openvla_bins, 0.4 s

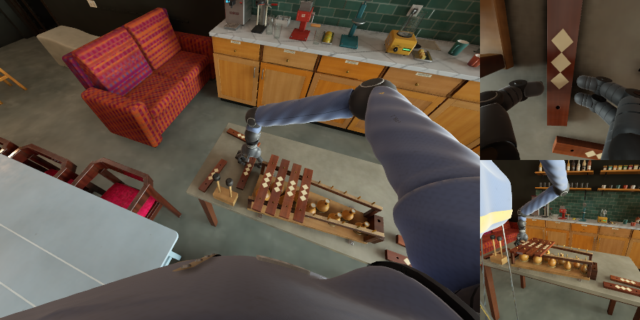R 60 24 1095, 0 57 82, -93 -31 21, 49, tips 0 -37 160, 15 35 161, -15 35 161. Base. Camera 929, 0 -57 -82

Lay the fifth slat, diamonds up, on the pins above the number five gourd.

128 133 135 128 128 128 83 128 128 128 128 128 128 128 128 128 128 128 128
